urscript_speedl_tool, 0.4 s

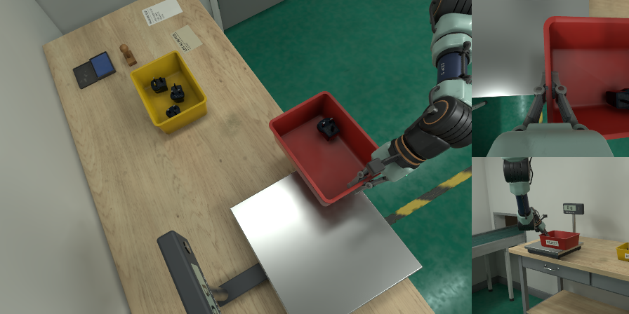R 186 703 240, -54 82 -19, -48 -11 87, 2. Base. Camera 1707, -12 90 42, 99 13 0

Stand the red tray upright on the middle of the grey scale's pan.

speedl(in_tool([0.000, -0.028, -0.005, -0.01, 0.00, 0.01]), a=5)
rq_move(254)
set_base([0.000, 0.000, 0.000])
